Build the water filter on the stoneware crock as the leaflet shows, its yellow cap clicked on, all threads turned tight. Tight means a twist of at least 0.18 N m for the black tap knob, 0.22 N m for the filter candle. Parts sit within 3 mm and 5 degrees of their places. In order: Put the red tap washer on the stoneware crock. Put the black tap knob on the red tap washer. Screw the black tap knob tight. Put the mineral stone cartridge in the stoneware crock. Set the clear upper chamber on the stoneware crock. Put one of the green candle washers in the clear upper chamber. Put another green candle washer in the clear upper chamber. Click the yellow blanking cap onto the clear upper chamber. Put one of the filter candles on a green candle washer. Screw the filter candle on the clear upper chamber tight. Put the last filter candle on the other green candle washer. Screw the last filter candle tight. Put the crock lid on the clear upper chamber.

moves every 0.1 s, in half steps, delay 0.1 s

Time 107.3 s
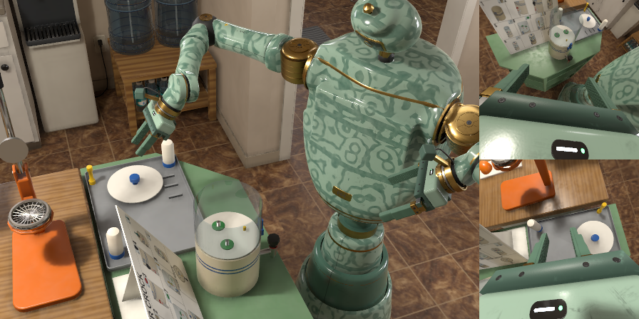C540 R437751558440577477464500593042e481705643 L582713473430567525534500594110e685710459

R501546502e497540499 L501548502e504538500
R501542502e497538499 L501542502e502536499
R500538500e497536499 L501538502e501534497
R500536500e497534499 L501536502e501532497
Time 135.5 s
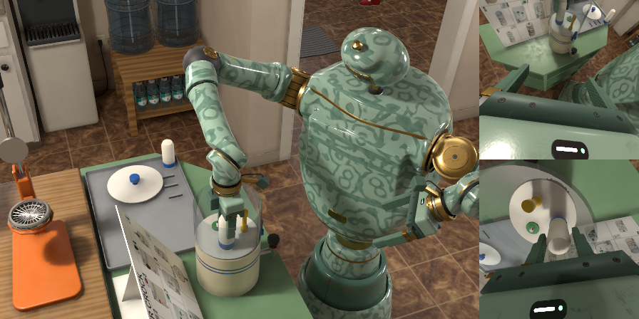C540 R499761497500600499539499408049e481686565 L582732474430567525534500594110e686726459

R501498502500398500500
R501500502501396502500
R500500500499398503500
R500500500501396502500
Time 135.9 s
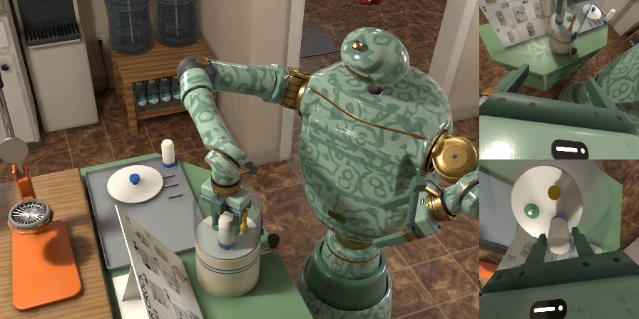C540 R499760497501600499590499456049e477694566 L582732474430567525534500594110e686726459

R501500502500396500500
R501500502500398500500
R501500502501396502500
R501500502501396502500
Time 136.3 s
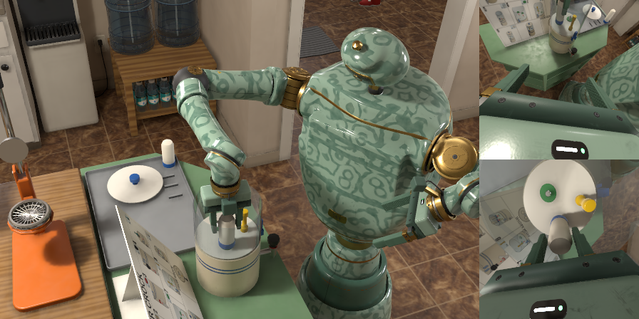C540 R499760497501600499594499535049e474702566 L582732474430567525534500594110e686726459

R501500502500398500500
R501500502500398500500
R501502502498396501500
R502502499498396501500
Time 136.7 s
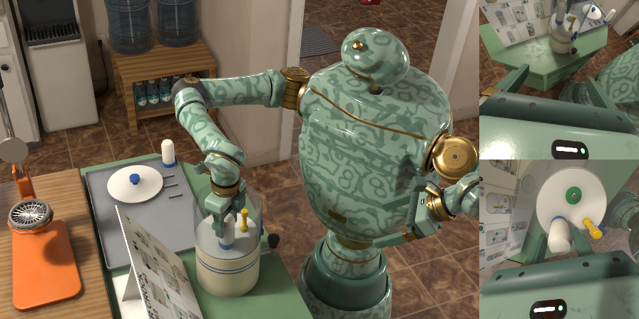C540 R499760497502600500540500591049e472710565 L582732474430567525534500594110e686726459

R500500500501396502500
R501500502501398502500
R501500502500396500500
R501500502500396500500
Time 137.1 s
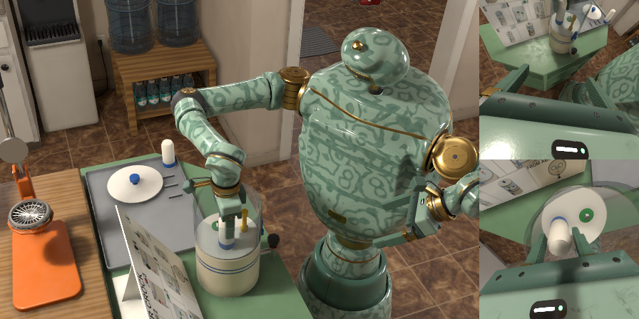C540 R499760497501600500462500593049e472717564 L582732474430567525534500594110e686726459

R501500502500398500500
R503500501500396500500e505540490
R502500499500396500500
R500500500498398501500e503518497
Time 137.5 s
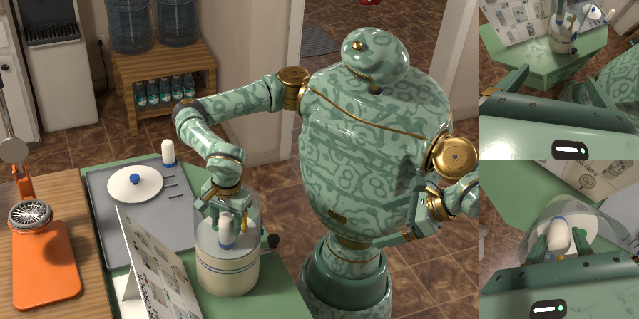C540 R499760497501600501407500536049e473725562 L582732474430567525534500594110e686727459

R501500502498398501500e500498500
R501500502500404500500e500496500
R500500500500440500500
hold
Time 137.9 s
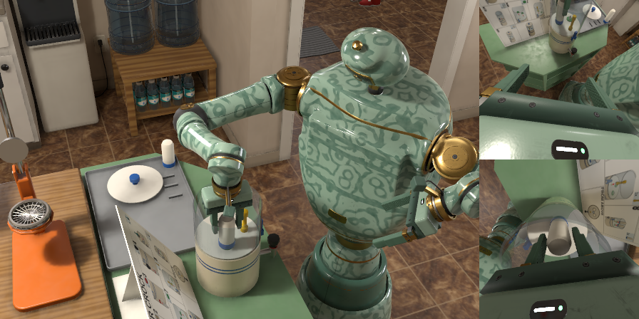C540 R499760497500600500408500461049e473727561 L582732474430567525534500594110e686726459

hold
R501498502500500500460
R501498502500500500460
R500498500500500500460
hold
R501500502
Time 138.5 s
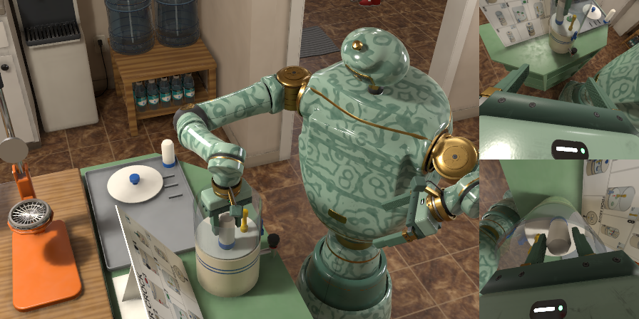C540 R499760497500600500412500452049e473727561 L582732474430567525534500594110e686726459

R501500502
R500500500500502500461
hold
R500500500500508500500
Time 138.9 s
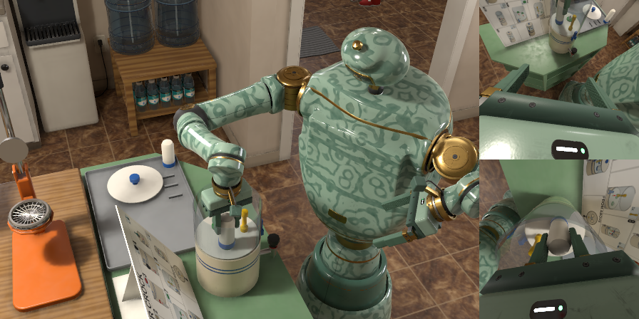C540 R499760497500600500412500453039e473727561 L582732474430567525534500594110e686726459

R500500500500546500500
R500500500500586500500
R500500500500604500500
R500498500500608500500
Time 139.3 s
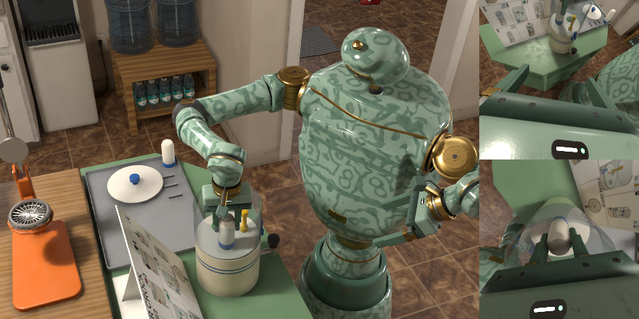C540 R499760497500600500400500496039e473724562 L582732474430567525534500594110e686726459

R500498500500608500500
R500498500500608500500
R500498500500608500500
R500498500500608500500
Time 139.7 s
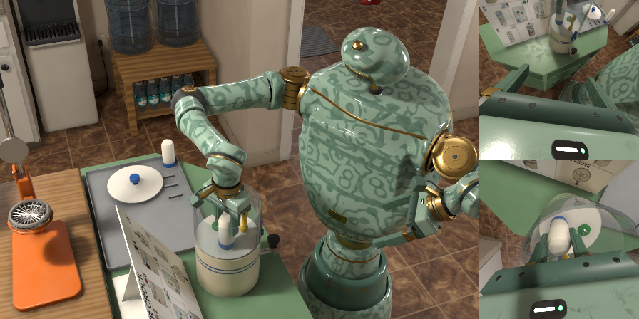C540 R500761497501600500430500572039e472715564 L582732474430567525534500594110e686726459

R500498500499608498500
R499498498499608498500
R499498498499608498500
R499496498499606498500
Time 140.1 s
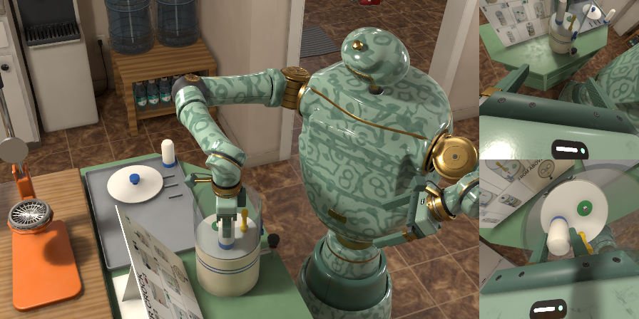C540 R500761497501600500507500600039e473707565 L582732474430566525534500594110e686726459

R499496498499606498500
R499496498499608498500
R499496498498608501500
R499496498498608501500
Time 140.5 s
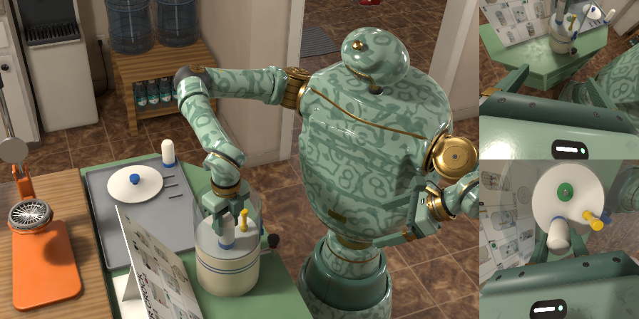C540 R499761497501600500571499570039e475700566 L582732474430567525534500594110e686726459

R499496498497608499500
R499496498497606499500
R499496498497606499500
R499496496497608499500
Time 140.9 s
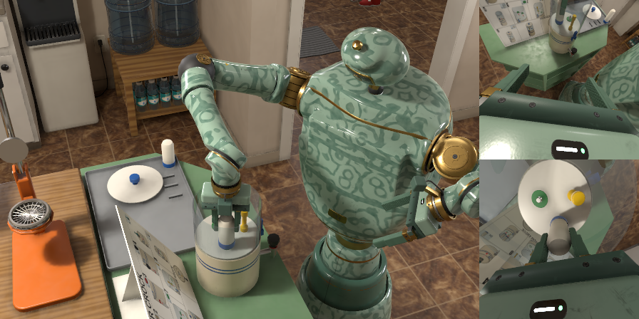C540 R499761497501600499599499485039e478692566 L582732474430567525534500594110e686726459

R499496496497608499500e516472498
R500496496498608501500e508488499
R500496496498608501500e503496501
R499496496497600499500e501496502
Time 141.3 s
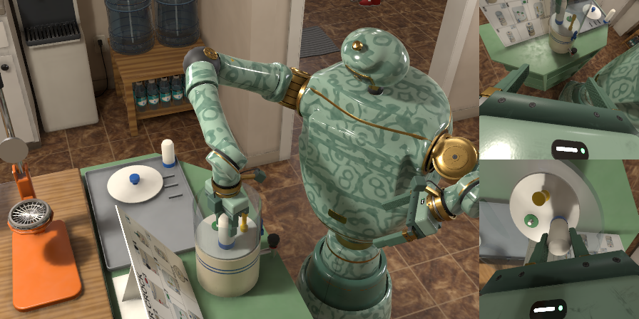C540 R499761497500600500555500416039e481686565 L582732474430567525534500594110e686727459

R499496498496562500500e497500503
R501496497496520501500
R500496496
hold
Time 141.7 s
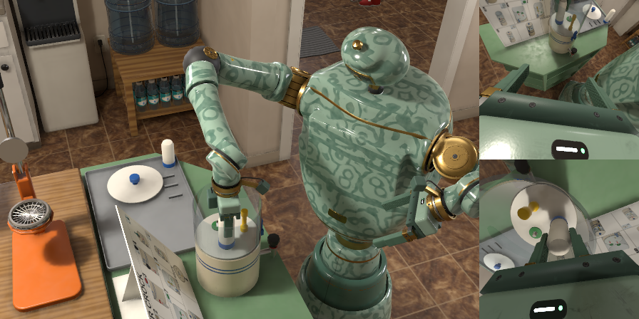C540 R499761497500600500519500402039e481686565 L582732474430567525534500594110e686726459

R500500500500500500500
hold
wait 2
R500500500500500500500
hold
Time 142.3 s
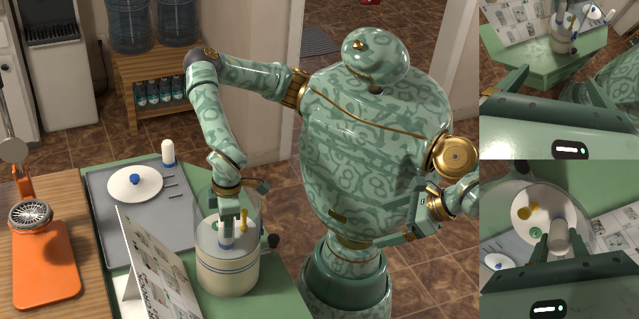C540 R499761497499600501518501402039e481686565 L582732474430566525534500594110e686726459

hold
hold
R498498501500500500510
hold
R501500502
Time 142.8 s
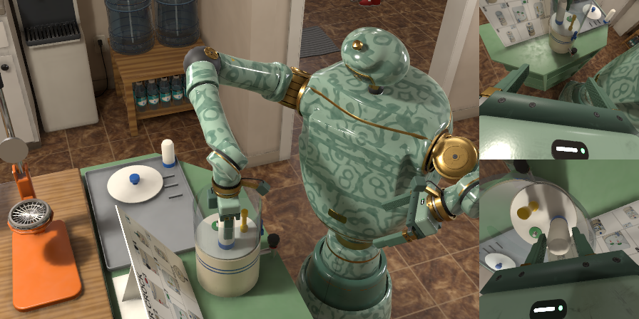C540 R499761497499600501518501402049e481686565 L582732474430567525534500594110e686726459

R502500499497468499500
R501496497497422499500
R502496499498398501500
R500498500500392500500
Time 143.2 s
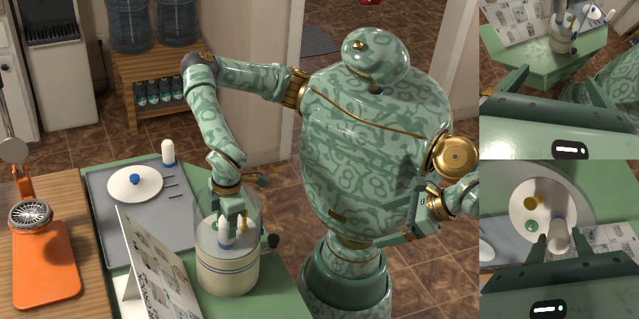C540 R499761497500600499554499416049e479689566 L582732474430566525534500594110e686726459

R500500500501392502500
R501500502501394502500
R501500502500394500500
R501500502500392500500
